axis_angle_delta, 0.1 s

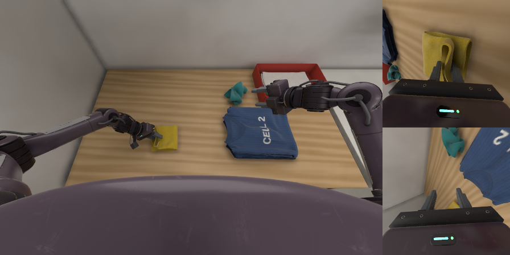R 507 -264 289, 58 41 -71, -58 -41 -71, 50. L 448 177 30, 5 -58 -81, -7 81 -58, 24. Base. Head 0 62. Camera 119 0 767, 47 0 -88, 0 -100 0

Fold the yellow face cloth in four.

right position: 0.0 0.0 0.0
left position: 0.0 0.1 0.1; rotation: 0.16 0.33 0.93 0.1; gripper: 2.4
base: 0.0 0.0 0.0
